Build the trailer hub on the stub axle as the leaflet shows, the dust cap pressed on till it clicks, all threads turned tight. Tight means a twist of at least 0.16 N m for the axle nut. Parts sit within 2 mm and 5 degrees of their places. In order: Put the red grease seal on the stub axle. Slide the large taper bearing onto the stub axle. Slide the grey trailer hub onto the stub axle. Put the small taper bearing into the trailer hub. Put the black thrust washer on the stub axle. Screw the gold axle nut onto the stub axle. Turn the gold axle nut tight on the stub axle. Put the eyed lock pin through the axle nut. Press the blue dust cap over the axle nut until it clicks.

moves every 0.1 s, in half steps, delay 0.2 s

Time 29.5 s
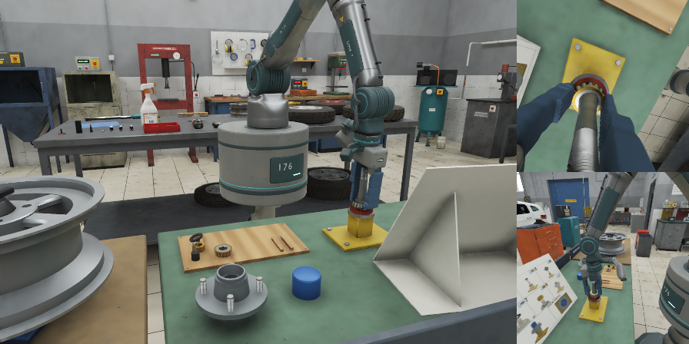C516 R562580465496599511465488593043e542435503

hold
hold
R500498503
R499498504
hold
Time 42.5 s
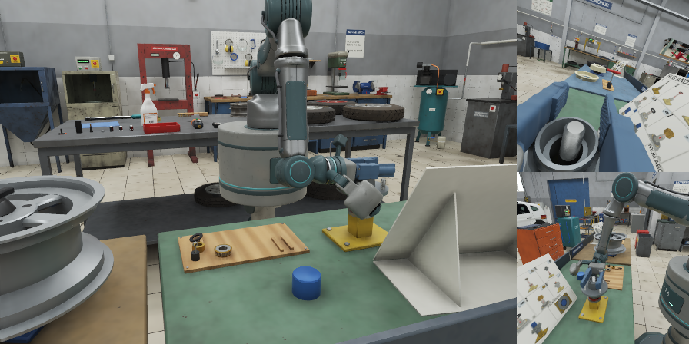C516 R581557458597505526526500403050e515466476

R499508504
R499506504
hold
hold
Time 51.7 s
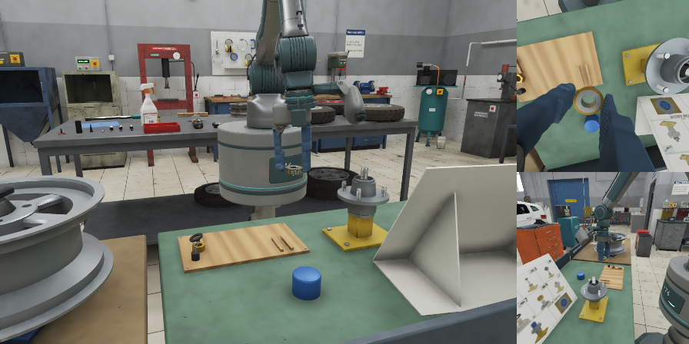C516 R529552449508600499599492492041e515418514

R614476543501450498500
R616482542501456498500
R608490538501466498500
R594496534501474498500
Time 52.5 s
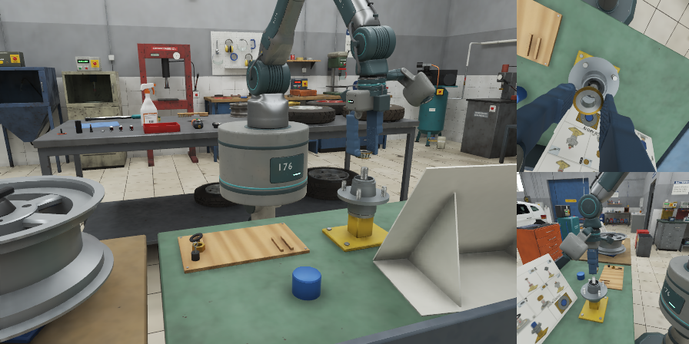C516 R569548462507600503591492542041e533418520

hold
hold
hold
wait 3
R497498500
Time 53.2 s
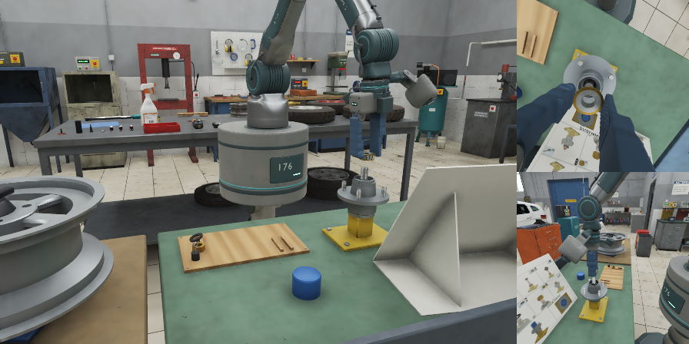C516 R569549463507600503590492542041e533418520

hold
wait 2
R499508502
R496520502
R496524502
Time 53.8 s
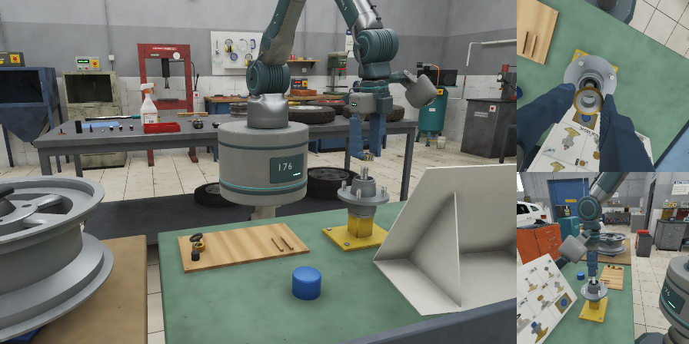C516 R569549462507600503590492542041e534418520

R497522500
R499520502
R499522502
R498522503
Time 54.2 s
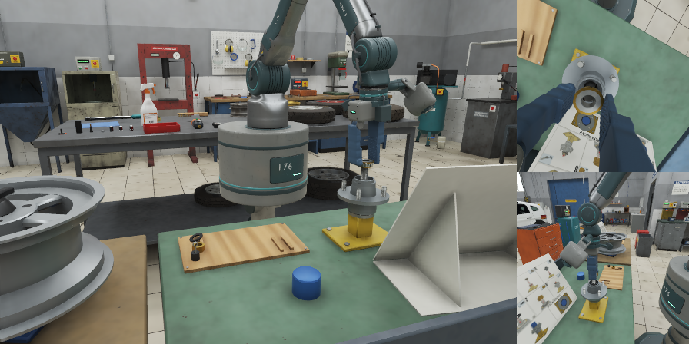C516 R569555462507600504590492542041e535421517

R498524503
R499518502
R499512502
hold
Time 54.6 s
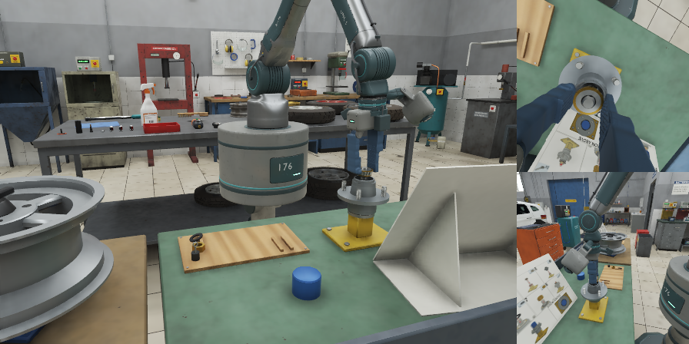C516 R569560462507600504590492542041e536423514

hold
hold
R500498503500500500511
hold
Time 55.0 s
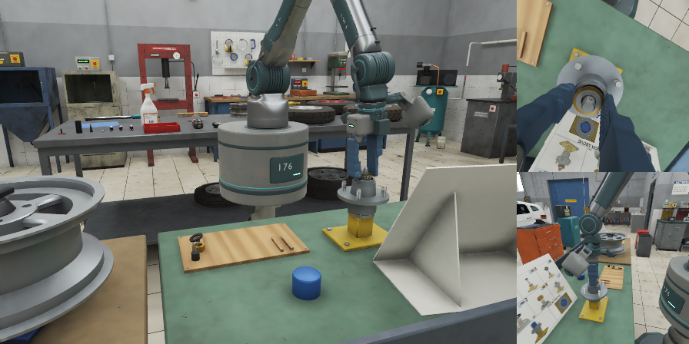C516 R569561462507600503590492542041e537424513

hold
hold
hold
R503498502
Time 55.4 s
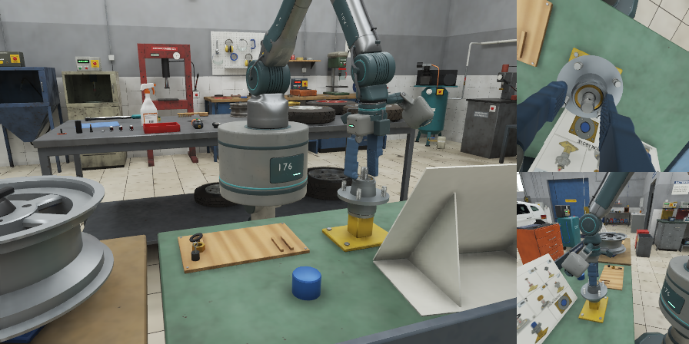C516 R569562462507600504590492542052e537424513

R505498504
hold
hold
hold
R499478502500500500490
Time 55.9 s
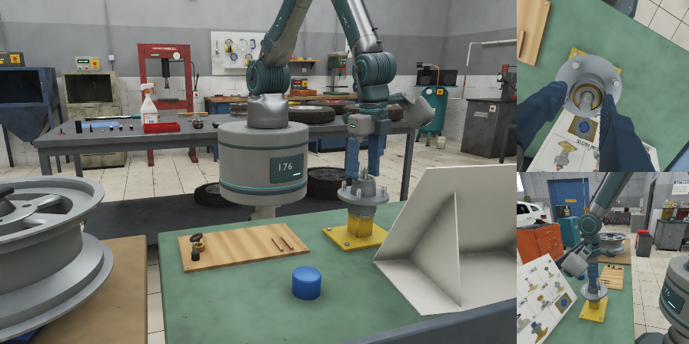C516 R569562463507600504590492542052e537424513

R497456500
R490440500500504500500
R474438498500512500500
R439450495500526500500
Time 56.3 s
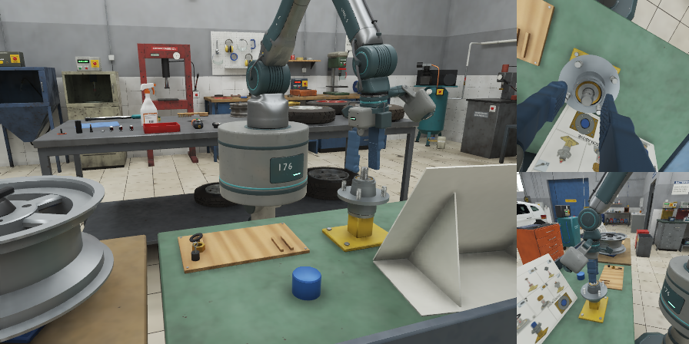C516 R569554462507600503591492541052e534420518

R404468493499542502500
R387484490500558503500
R384494490501568506500
R391502490501574506500
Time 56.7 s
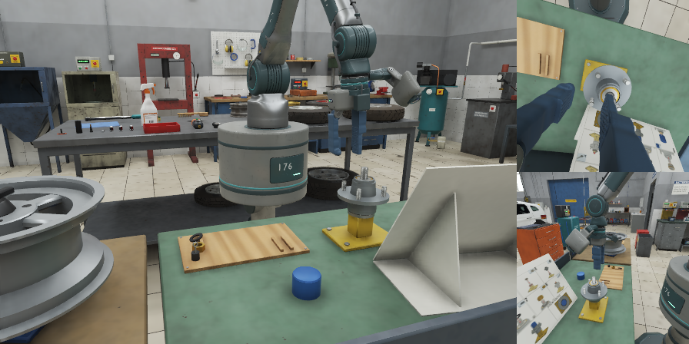C516 R551547461508600501599492512042e524414523

R400506492499576504500
R404510493501576506500
R409510493501574506500
R415512495501574506500
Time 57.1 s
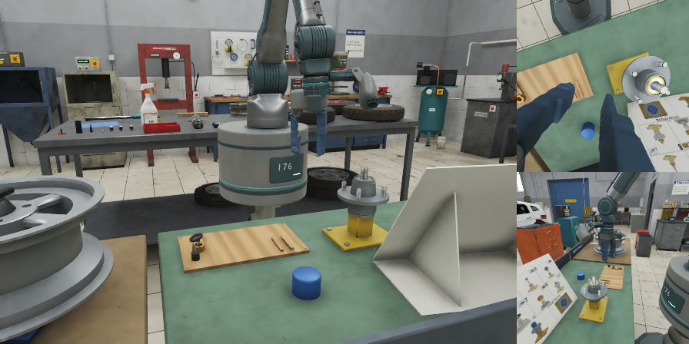C516 R529548459505600498590495457042e515413522

R419514496503576507500
R419516496504576505500
R420516494502574504500
R422516495502574504500
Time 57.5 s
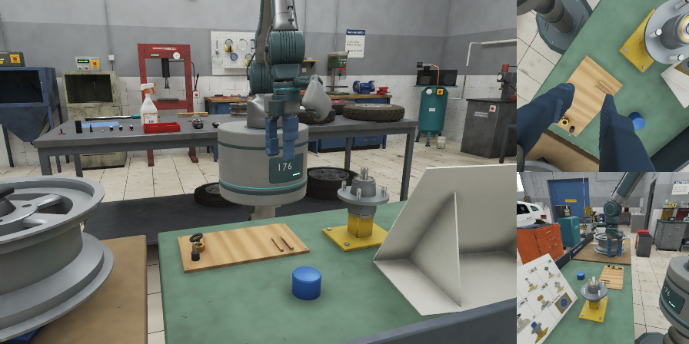C516 R511551457501600499553498416042e508414519

R424518497503576502500
R422522495503576502500
R422524495503574502500
R422526495503574502500
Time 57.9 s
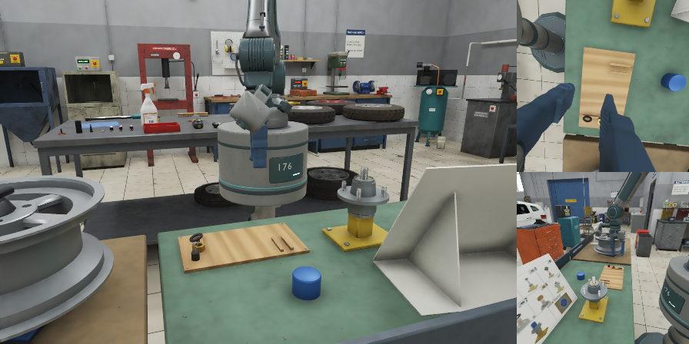C516 R494556456501600501499501400042e500418515

R419528496504574501500
R416534496503574500500
R413540494503574500500
R410550494503574500500
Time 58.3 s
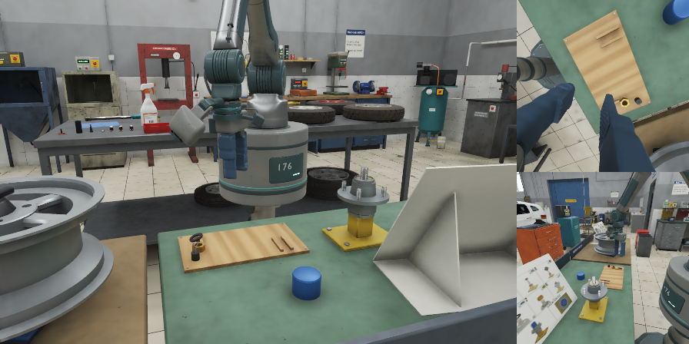C516 R476562455503600503446504416042e490423509

R410562494503570500500
R421574497500560500500
R438578497500546500500
R464564499499530502500
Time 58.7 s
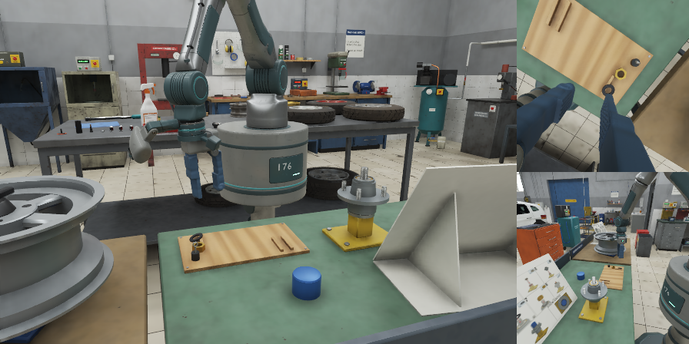C516 R457576453506600503411507454042e476434501

R486544499499516502500
R499520502
R500504503
hold
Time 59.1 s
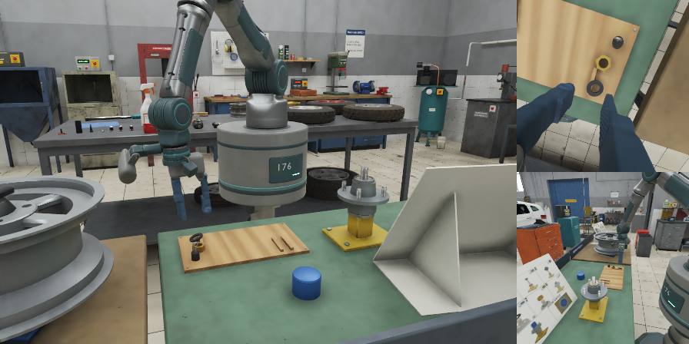C516 R452587453507600502405508469042e471442497

hold
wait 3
R503496502
hold
hold
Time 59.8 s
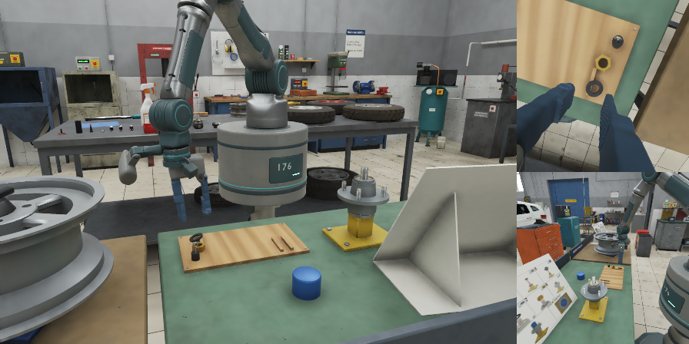C516 R452587453507600502406507468042e471442497

hold
R499512504
R501528506
R501544506
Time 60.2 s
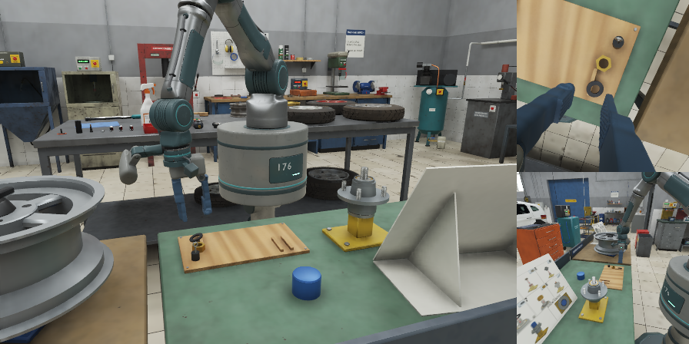C516 R452587453507600502406507468042e471443496

R500550503
R500546503
R500534503
R504522505
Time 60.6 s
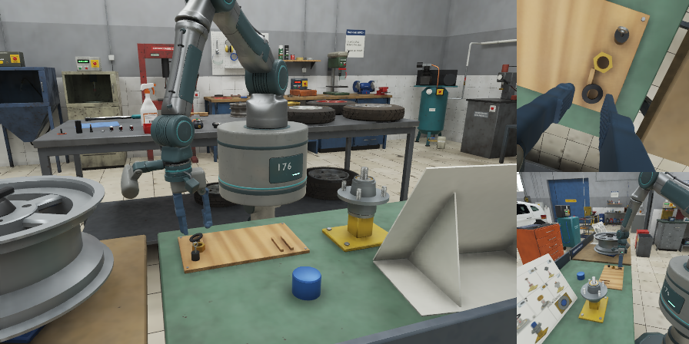C516 R452598453507600502406507468042e468450492

R504512505
hold
hold
R500498503500500500460
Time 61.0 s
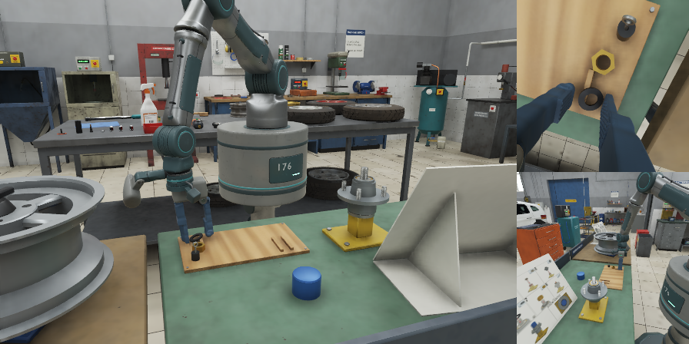C516 R453601453507600502406507468042e468453491

R500498503500500500460
R502498501500500500460
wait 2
R500498503
hold
R500498503500500500466
hold
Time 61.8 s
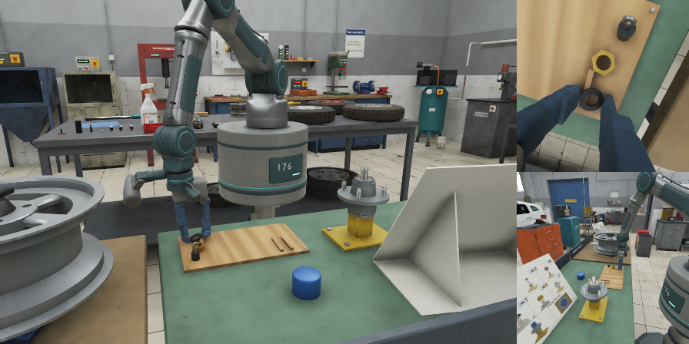C516 R453601453507600502406507468034e468453491

hold
R500478503
R503456502499496502500
R513426502499488502500
R528406503499478504500
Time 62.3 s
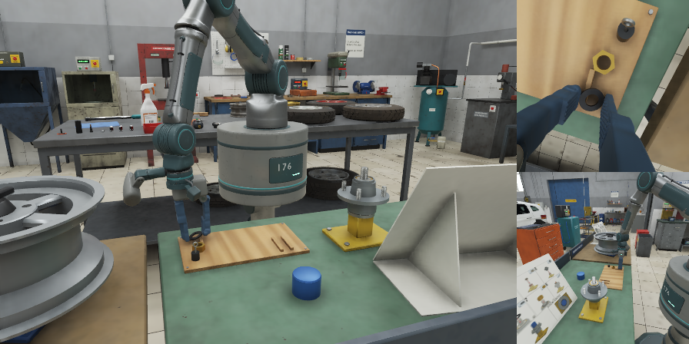C516 R453597453506600502406507467034e469449492

R548396505499464504500
R568398505496452505500
R585408505495444506500
R597420506495438506500
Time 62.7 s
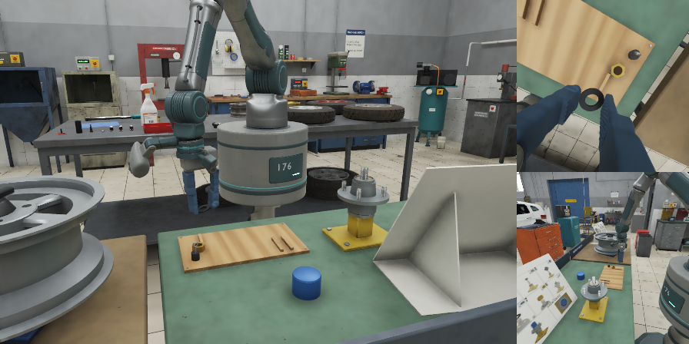C516 R463577454502600501417502444034e480433501

R604430506494432505500
R607438506492428504500
R610446505490426503500
R613454505490426500500
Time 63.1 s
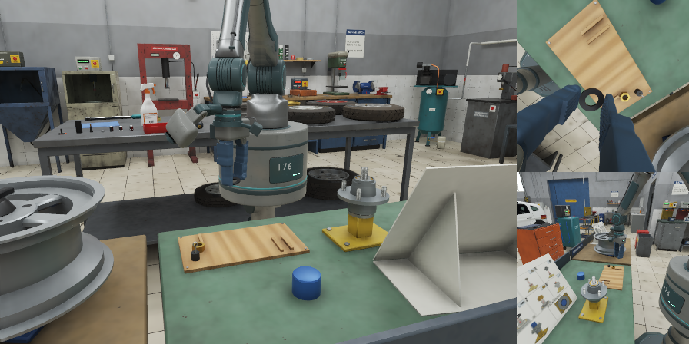C516 R485561454497600496455495411034e497420512

R613460505491426499500
R614464506490426497500
R620466505488426496500
R624470506489426495500
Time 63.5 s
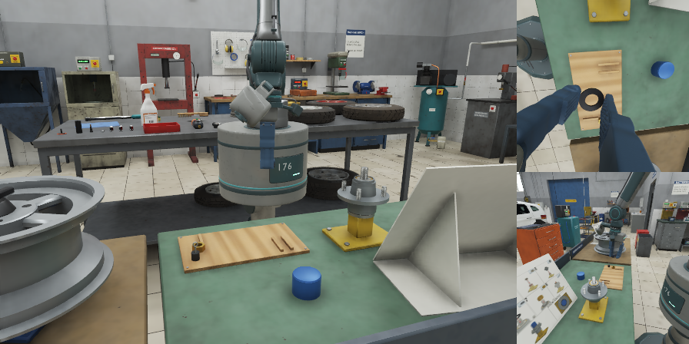C516 R509553455500599487509488401034e508414521

R626474507492428494500
R629478506493430493500
R630482508494438491500
R630488508494446491500
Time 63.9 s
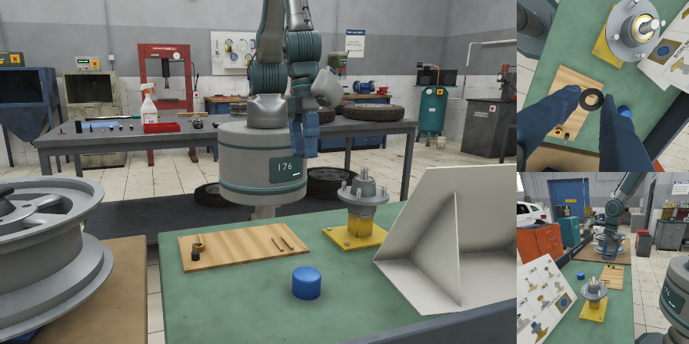C516 R535547456510598483558481421034e516411526

R623496507496456492500
R610504505497466493500
R578512505499478494500
R546516504499490494500
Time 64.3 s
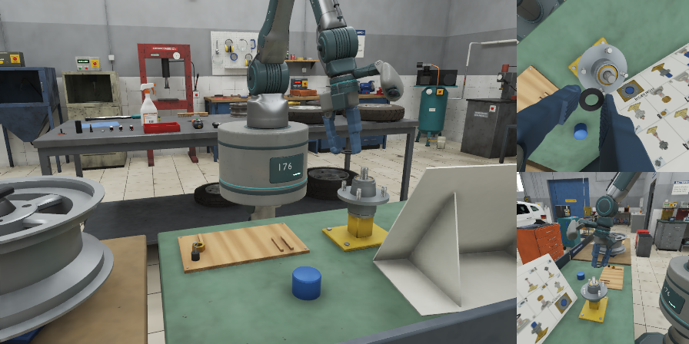C516 R561547457519597486580476445034e526413525

R519510501
R504502501
hold
hold
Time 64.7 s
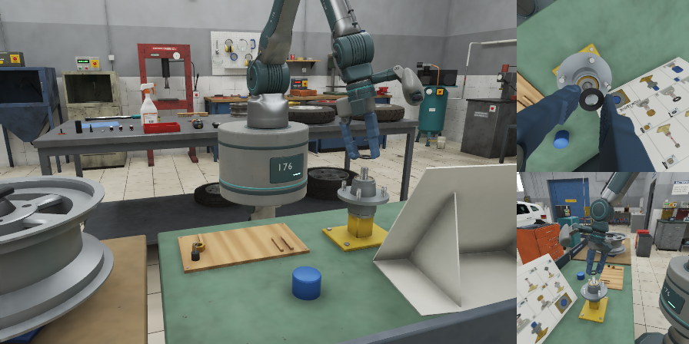C516 R568549457522597486582474449034e528415523

R499498502500498500500
R499500502
R499512502
R498524503
R498528503
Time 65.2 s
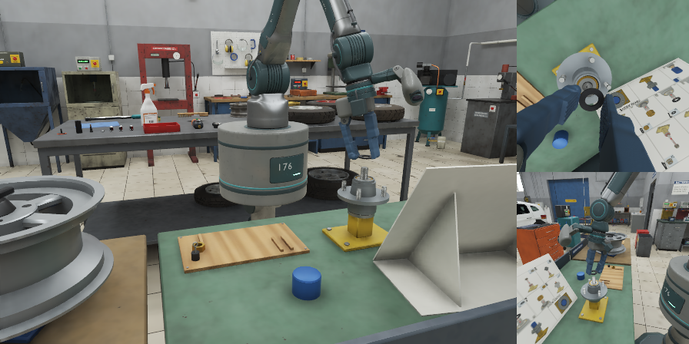C516 R568550457522597486583474450034e529416522

R499524502
R499522504
R499522504
R499518502
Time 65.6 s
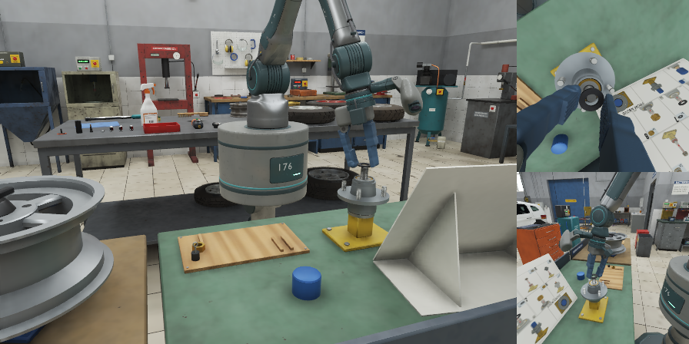C516 R567556457522597487583474450034e530418518

R499514502
hold
hold
hold
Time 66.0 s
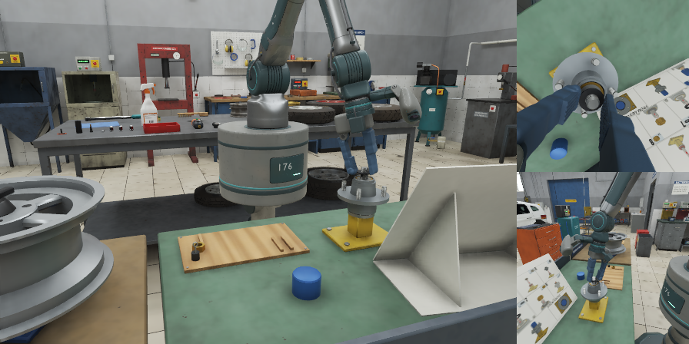C516 R567560457522597487583474450034e531420516

hold
R503498500500502500510
R504498498500502500508
hold
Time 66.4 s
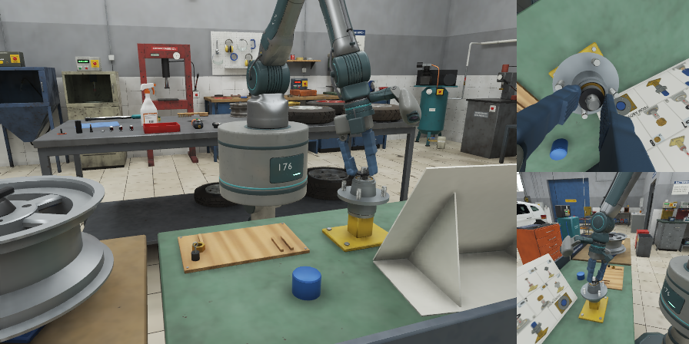C516 R567560457522597486582474450034e531420516

hold
hold
hold
hold
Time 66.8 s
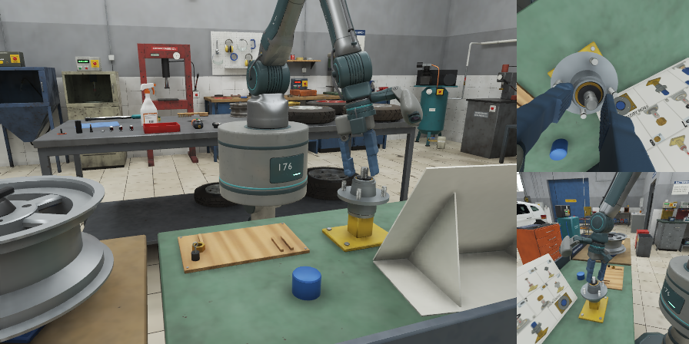C516 R568560457522597486582474449044e532420516

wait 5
R499498502
hold
hold
R499482502500498500496
R496462502
